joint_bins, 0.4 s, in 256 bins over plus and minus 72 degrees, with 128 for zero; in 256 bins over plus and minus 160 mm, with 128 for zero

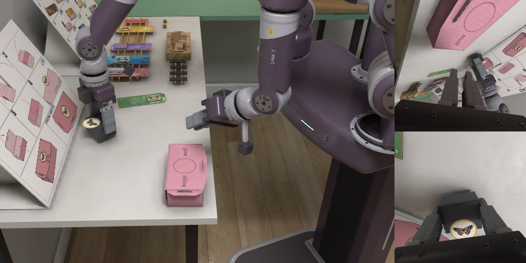R joints 12 51 12 78 0 39 -30, 525 -291 42, -1 0 -100, -30 95 1, 64. L joints -38 14 44 122 -16 -54 -38, 344 -94 120, 47 -65 -60, 85 16 49, 13. Torso joints 674. Base. Camera 664 703 726, -31 -75 -59, -93 38 1

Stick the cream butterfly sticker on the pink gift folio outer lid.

128 128 128 126 129 130 63 133 137 141 126 108 106 129 107 99 128 128 128 128
